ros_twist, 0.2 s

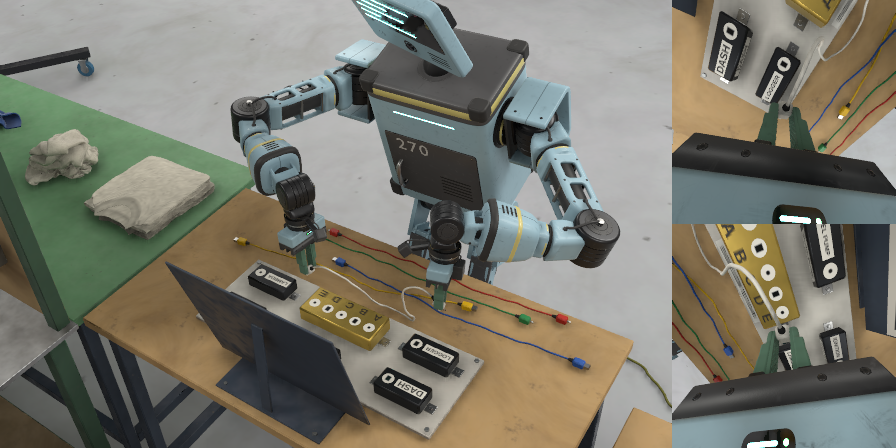R 520 -93 168, 5 8 -100, 99 -12 4, 17. L 469 235 175, 11 -1 -99, -96 -26 -11, 17. Base. Camera 1569 840 1419, -61 -48 -63, -57 82 -8

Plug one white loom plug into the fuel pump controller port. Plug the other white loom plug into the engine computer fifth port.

right_twist: {linear: {x: 0.098, y: 0.030, z: 0.028}, angular: {x: 0.59, y: -0.05, z: -0.03}}
right_gripper: {position: 0.000}
left_twist: {linear: {x: 0.052, y: -0.240, z: 0.034}, angular: {x: -0.61, y: -0.16, z: 0.15}}
left_gripper: {position: 0.000}
cmd_vel: {linear: {x: 0.000, y: 0.000}, angular: {z: 0.00}}
